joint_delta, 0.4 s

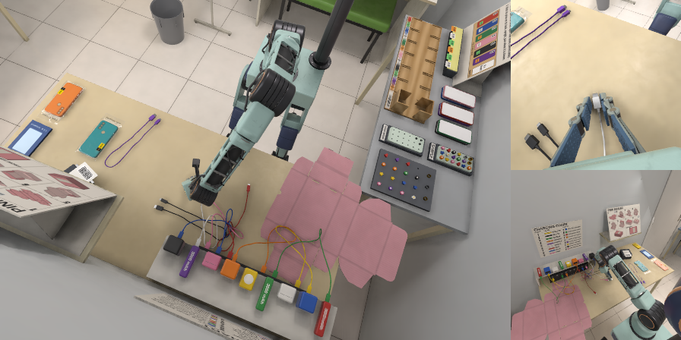R joints -9 63 -22 83 -4 56 131, 501 -158 26, -34 -37 -86, -73 68 0, 22. Torso joints 381. Base. Camera 819 102 1105, -38 -4 -92, -34 93 10

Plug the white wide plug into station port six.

R497506502486502510503500 B500500500
